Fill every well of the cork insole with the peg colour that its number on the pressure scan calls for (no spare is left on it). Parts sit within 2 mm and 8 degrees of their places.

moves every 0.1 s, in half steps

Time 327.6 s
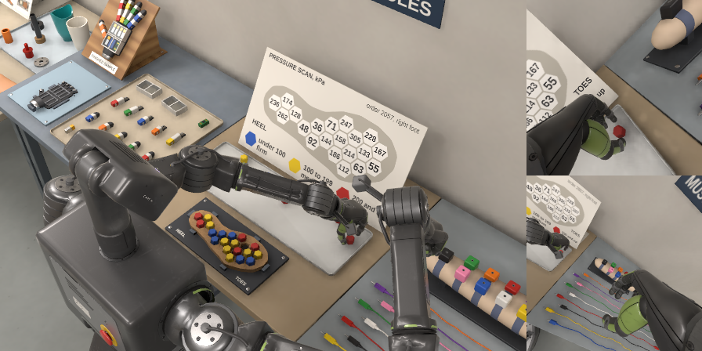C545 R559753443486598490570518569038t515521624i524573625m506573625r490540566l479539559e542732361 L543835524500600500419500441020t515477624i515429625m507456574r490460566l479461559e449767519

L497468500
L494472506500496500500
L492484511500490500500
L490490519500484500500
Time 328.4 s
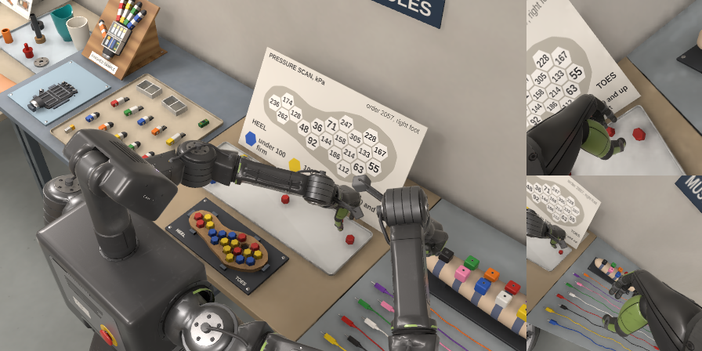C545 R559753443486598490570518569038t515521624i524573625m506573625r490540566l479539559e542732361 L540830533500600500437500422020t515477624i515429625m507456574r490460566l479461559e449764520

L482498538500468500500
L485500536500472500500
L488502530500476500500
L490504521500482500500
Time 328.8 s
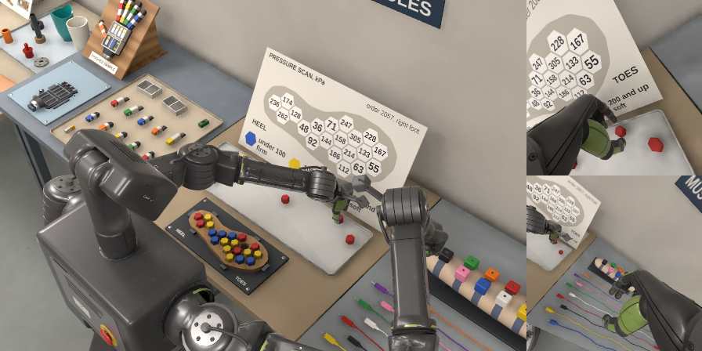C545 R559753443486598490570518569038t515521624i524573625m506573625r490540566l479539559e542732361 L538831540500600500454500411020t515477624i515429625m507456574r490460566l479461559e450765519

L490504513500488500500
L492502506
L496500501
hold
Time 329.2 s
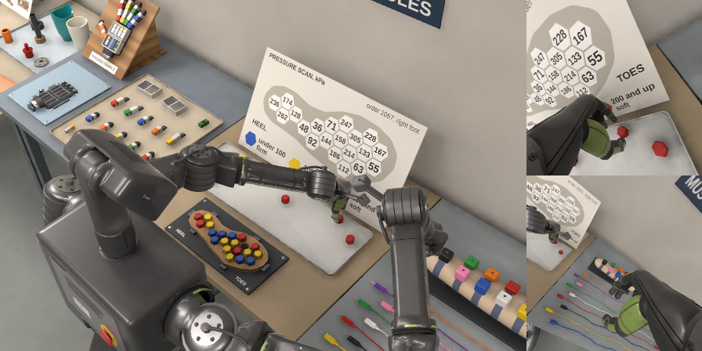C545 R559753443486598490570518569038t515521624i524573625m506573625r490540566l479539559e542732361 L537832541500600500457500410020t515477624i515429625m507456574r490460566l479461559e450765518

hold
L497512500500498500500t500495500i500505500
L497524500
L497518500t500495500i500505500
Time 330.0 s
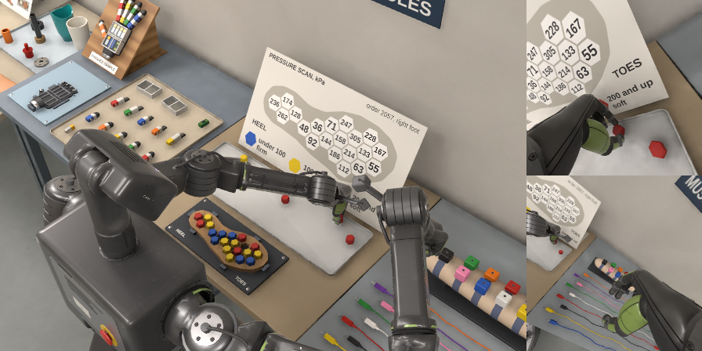C545 R559753443486598490570518569038t515521624i524573625m506573625r490540566l479539559e542732361 L537835542500600500458500409008t515470625i515437626m507456574r490460566l479461559e451767516

Lt500496498i501505498m500500498r500500499l500500499
Lm500500497r500500497l500499498
L497494500t500493499i501506499m500500497
L497482500m500500497r500500497l501500498
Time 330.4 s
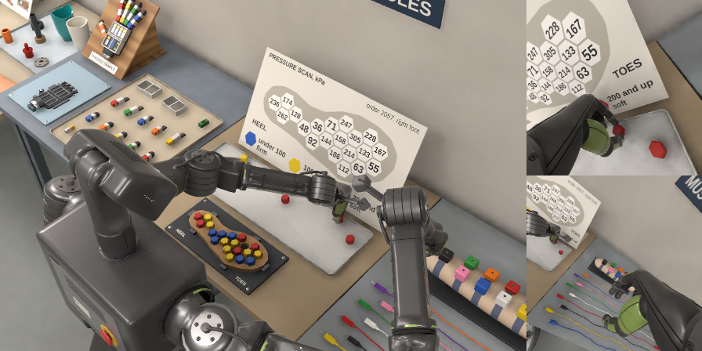C545 R559753443486598490570518569038t515521624i524573625m506573625r490540566l479539559e542732361 L537835542500600500458500409008t515470624i516438625m507456572r490460564l478460557e451767516

L494468500t500494499m500500497r500499498l500500498e500480511
L484460496499502501500
L470458490497504503500
L452466484496506501500
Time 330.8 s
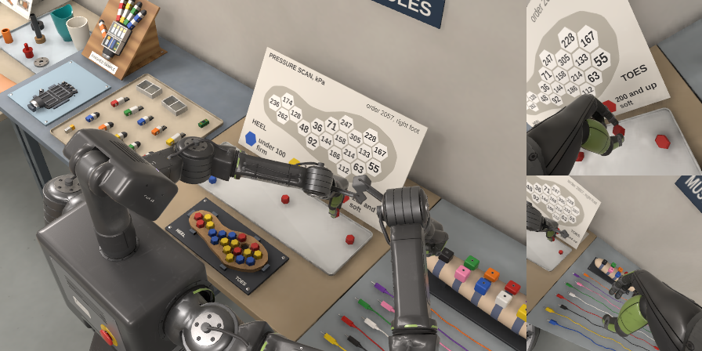C545 R559753443486598490570518569038t515521624i524573625m506573625r490540566l479539559e542732361 L533827540499600499456499410007t515469624i516438626m507456569r490459562l478460556e448763522

L435478478494510503500
L419488474492512506500e434492556
L409496470492514506500e429494553
L403500467492514506500e427500546
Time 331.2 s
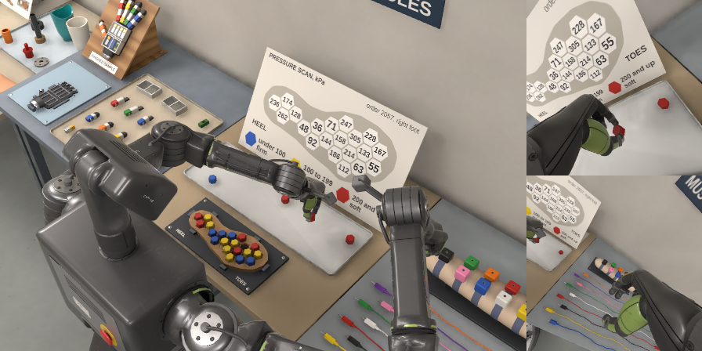C545 R559753443486598490570518569038t515521624i524573625m506573625r490540566l479539559e542732361 L518825535497600495449494414007t515469624i516438626m507456569r490459562l478460556e433761535

L405500466490514507500e428498539
L406498467490516507500e431496533
L406500467490516507500e430496529
L403500467490514507500e428498525
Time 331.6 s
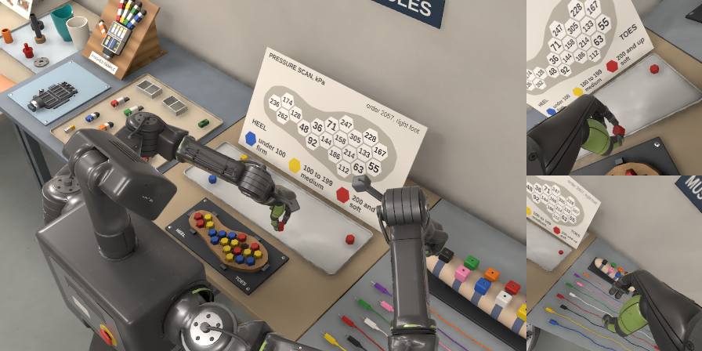C545 R559753443486598490570518569038t515521624i524573625m506573625r490540566l479539559e542732361 L498825527491599490440487421007t515469624i516438626m507456569r490459562l478460556e417761542

L408500469490514507500e430496521
L416502471492514506500t502495499i501506498m500500499r499500499e438496515
L428504474493512504500
L446506481496508504500
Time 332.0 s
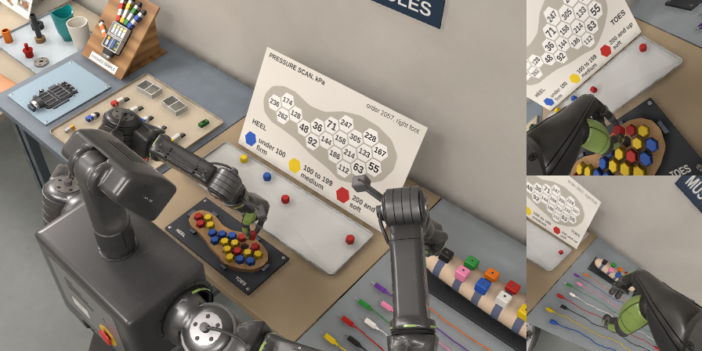C545 R559753443486598490570518569038t515521624i524573625m506573625r490540566l479539559e542732361 L480826521487598485434480428007t516470625i516439626m507456568r490459561l478460555e403760546

L464508488496504504500
L483514495
L493518499
L497518500
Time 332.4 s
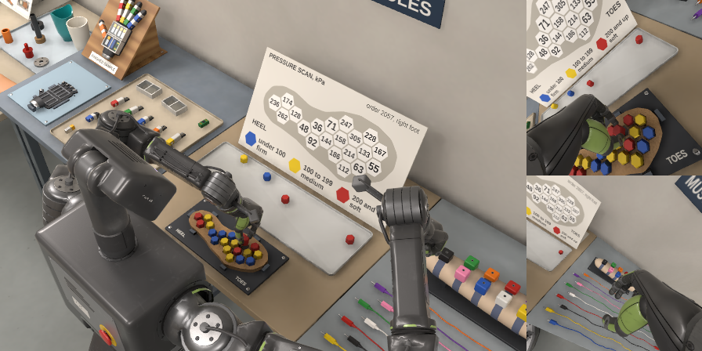C545 R559753443486598490570518569038t515521624i524573625m506573625r490540566l479539559e542732361 L475829519484597484433478429008t516470625i516439626m507456568r490459561l478460555e399762546

L497514500
L499508501
L499504501
hold
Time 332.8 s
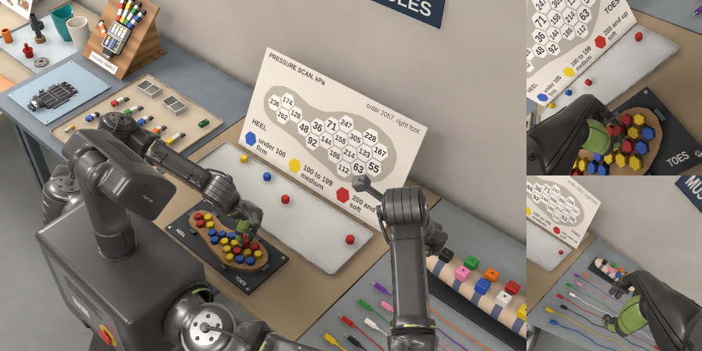C545 R559753443486598490570518569038t515521624i524573625m506573625r490540566l479539559e542732361 L475831519484597484433477429008t516470625i516439626m507456568r490459561l478460555e399763546

hold
hold
L499502499500502500500
L499504499t499494499
L499504499
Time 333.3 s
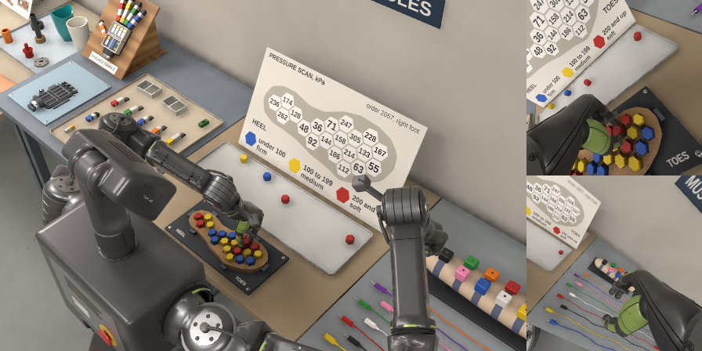C545 R559753443486598490570518569038t515521624i524573625m506573625r490540566l479539559e542732361 L476832519484597484432477430008t516470625i516439626m507456568r490459561l478460555e400763546

L499504499
L497504500
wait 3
L497500500
L497496500
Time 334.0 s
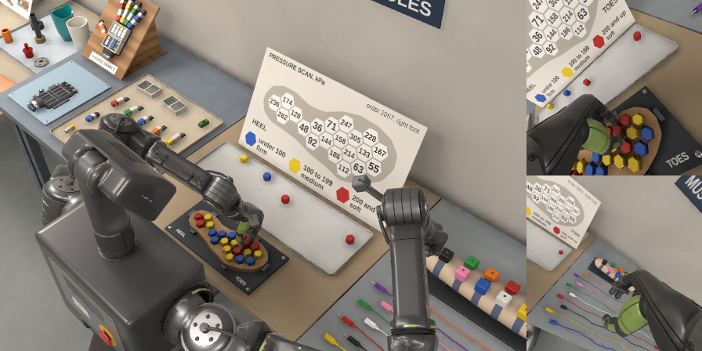C545 R559753443486598490570518569038t515521624i524573625m506573625r490540566l479539559e542732361 L476833519484597484432477430007t515470625i516439626m507456568r490459561l478460555e400764545

L497494500
L497492500500502497500
L497492500
hold
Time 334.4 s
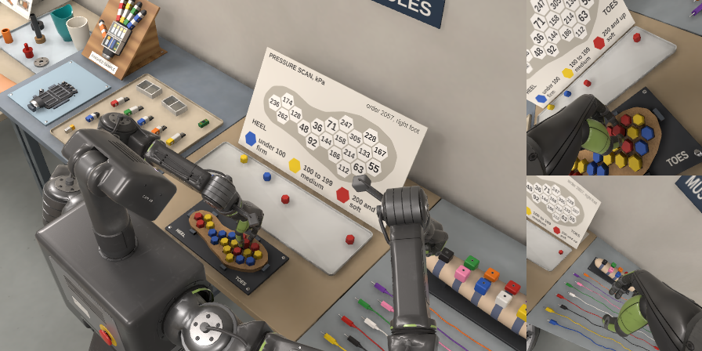C545 R559753443486598490570518569038t515521624i524573625m506573625r490540566l479539559e542732361 L476832519485598484432478431008t515470625i516439626m507456568r490459561l478460555e399763546

hold
hold
L497502500500492500500
L497504500500488500500t501494499i500505499
L497504500500492500500
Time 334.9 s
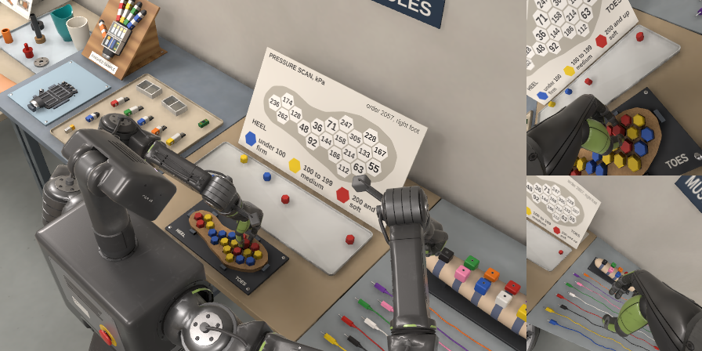C545 R559753443486598490570518569038t515521624i524573625m506573625r490540566l479539559e542732361 L476832519486598483435478428008t515470625i516439626m507456568r490459561l478460555e399764545

L497504500
L497504500
hold
hold
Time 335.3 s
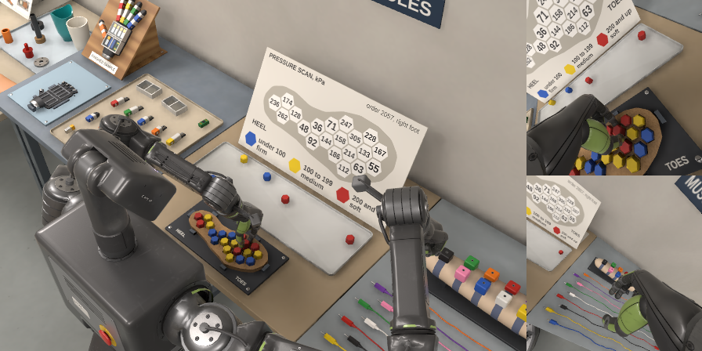C545 R559753443486598490570518569038t515521624i524573625m506573625r490540566l479539559e542732361 L476833519486598483436478427007t515470625i515439626m507456568r490459561l478460555e400764545

hold
L497500500
L497496500
L497494500
L497492500
L497492500
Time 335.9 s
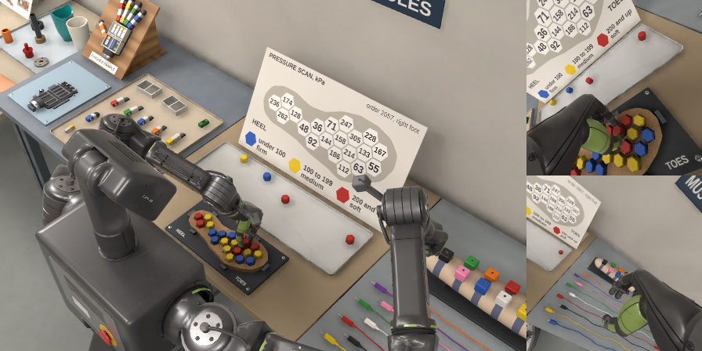C545 R559753443486598490570518569038t515521624i524573625m506573625r490540566l479539559e542732361 L475832519486598483436478427008t515470625i515439626m507456568r490459561l478460555e400764545

hold
hold
hold
L499492499
L499486499e506486503
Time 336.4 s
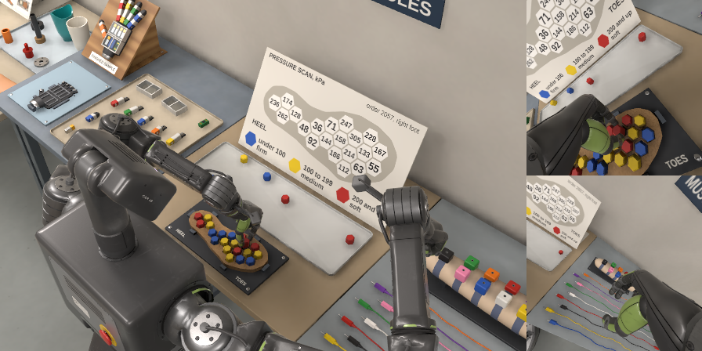C545 R559753443486598490570518569038t515521624i524573625m506573625r490540566l479539559e542732361 L475831519486598483436478427008t515470625i515439626m507456568r490459561l478460555e400764545

L497482500e506484503
L499482501e501492501
L509486503500498500500e508498500
L523490508501496499500e523498497
